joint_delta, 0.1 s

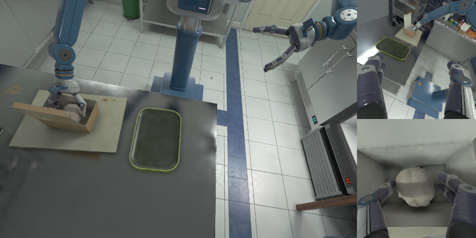R joints 113 26 65 17 -18 48, 732 -428 923, 52 2 -86, 0 -100 -3, 86, tips 0 -52 146, 12 51 146, -12 51 146. L joints 166 51 99 16 -65 7, 519 255 1230, 17 -88 -45, -90 -32 29, 126, tips 0 75 145, 12 -74 147, -12 -74 147. Torso joints 784. Camera 1093 -16 1596, -53 4 -85, -13 98 13

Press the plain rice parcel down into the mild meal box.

R499500499501500499499t500501499i500501500m500500500 L499499500501501499500
